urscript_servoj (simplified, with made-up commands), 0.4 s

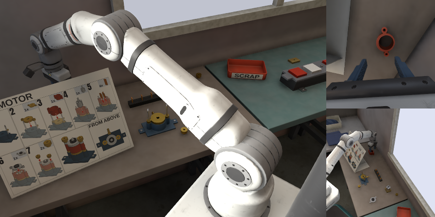R joints -3 58 56 0 67 -88, 771 30 92, 0 -1 -100, 100 1 0, 67. Torso joints 496. Camera -44 389 698, 50 -57 -65, -77 -64 -3
servoj([-0.0437, 1.0062, 0.9760, -0.0082, 1.1629, -1.5379])
rq_move(100)
set_torso([0.496])

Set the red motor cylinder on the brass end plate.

servoj([-0.0846, 1.1150, 0.8412, -0.0045, 1.1914, -1.5172])
